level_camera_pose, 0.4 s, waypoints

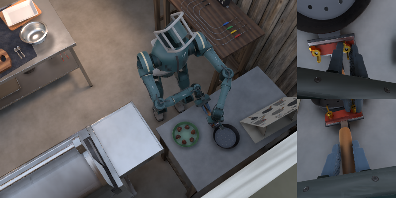R 335 1895 750, 45 58 -68, -84 1 -54, 23. L 364 1890 652, 0 100 0, -99 0 -16, 13. Base. Camera 2849, -5 91 41, 100 6 0
R584974437545558432416501446023 L591973413500600500401500484013 B500500500

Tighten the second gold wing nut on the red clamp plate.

R584974437545558432417501445000 L591973413501600499426501568000
